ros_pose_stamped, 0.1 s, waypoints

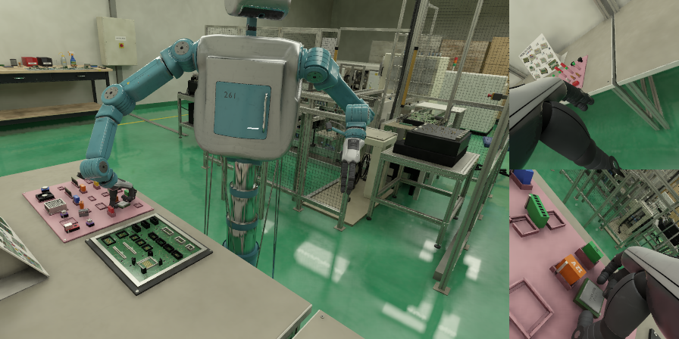R 246 -419 0, 0 0 -100, -95 32 0, 29, tips 16 16 107, 16 77 107, 6 44 75. L 257 376 229, 0 0 -100, -100 0 0, 96, tips 15 12 123, 21 -106 124, 4 -106 125. Base. Camera 1200 255 622, -91 -16 -38, -20 98 6
right_pose: {position: {x: 0.2463, y: -0.4193, z: 0.0004}, orientation: {x: -0.581, y: 0.814, z: 0.000, w: 0.002}}
right_gripper: {position: 0.0292}
right_thumb: {thumb_x: 0.0163, thumb_y: 0.0163, thumb_z: 0.1071}
right_index: {index_x: 0.0160, index_y: 0.0774, index_z: 0.1074}
right_middle: {middle_x: 0.0064, middle_y: 0.0436, middle_z: 0.0748}
left_pose: {position: {x: 0.2565, y: 0.3764, z: 0.2293}, orientation: {x: 0.707, y: -0.707, z: 0.000, w: 0.001}}
left_gripper: {position: 0.0960}
left_thumb: {thumb_x: 0.0151, thumb_y: 0.0120, thumb_z: 0.1231}
left_index: {index_x: 0.0212, index_y: -0.1056, index_z: 0.1242}
left_middle: {middle_x: 0.0041, middle_y: -0.1062, middle_z: 0.1253}
base: {forward: 0.0000, left: 0.0000, turn_left: 0.000}

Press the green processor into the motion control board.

right_pose: {position: {x: 0.2463, y: -0.4191, z: -0.0010}, orientation: {x: -0.584, y: 0.812, z: 0.000, w: -0.001}}
right_gripper: {position: 0.0297}
right_thumb: {thumb_x: 0.0160, thumb_y: 0.0158, thumb_z: 0.1074}
right_index: {index_x: 0.0157, index_y: 0.0775, index_z: 0.1077}
right_middle: {middle_x: 0.0064, middle_y: 0.0438, middle_z: 0.0743}
left_pose: {position: {x: 0.2560, y: 0.3761, z: 0.2295}, orientation: {x: 0.707, y: -0.707, z: 0.000, w: 0.000}}
base: {forward: -0.0005, left: -0.0004, turn_left: 0.000}
